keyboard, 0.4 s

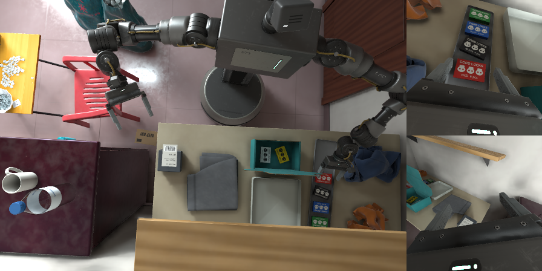R -244 788 114, 39 23 -89, -81 -38 -45, 110. L 656 1173 -131, -10 64 -76, -99 0 13, 93. Base. Camera 1235, 0 100 7, 100 0 0

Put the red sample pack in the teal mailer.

L> d2 f24 s9
